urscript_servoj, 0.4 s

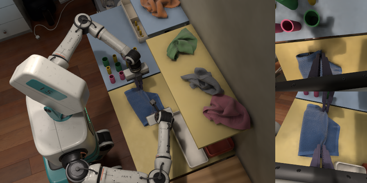R joints 78 29 -94 93 96 -55 -34, 457 16 30, -3 50 -87, 100 6 0, 6. L joints 96 49 -113 105 -86 64 -34, 444 205 27, 0 -14 -99, 100 5 0, 7. Torso joints 302. Base. Camera 267 -600 1515, 9 46 -88, 93 -35 -9
servoj([1.3628, 0.5035, -1.6492, 1.6211, 1.6734, -0.9535, -0.6017]) # right
rq_move(242) # right
servoj([1.6699, 0.8590, -1.9695, 1.8388, -1.5097, 1.1248, -0.5851]) # left
rq_move(241) # left
set_torso([0.302])
set_base([0.000, 0.000, 0.0000])

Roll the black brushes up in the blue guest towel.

servoj([1.3485, 0.4873, -1.6463, 1.5797, 1.6783, -0.9526, -0.6327]) # right
rq_move(213) # right
servoj([1.6509, 0.8469, -1.9704, 1.8099, -1.5176, 1.1103, -0.6000]) # left
rq_move(191) # left
set_base([0.000, 0.000, -0.0003])
